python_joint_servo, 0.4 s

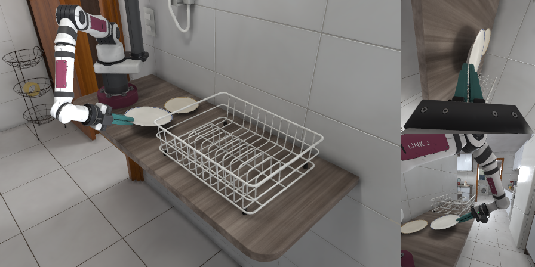R joints 1 60 88 2 103 -104, 291 130 948, -64 57 -51, -41 31 86, 3. Camera 1248 443 1523, -84 -6 -54, -6 100 -1
arm.servo_j([0.021, 1.047, 1.541, 0.038, 1.791, -1.819])
arm.gripper.move(0.003)

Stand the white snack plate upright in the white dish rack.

arm.servo_j([-0.074, 0.820, 1.554, 0.017, 1.827, -1.928])
arm.gripper.move(0.000)
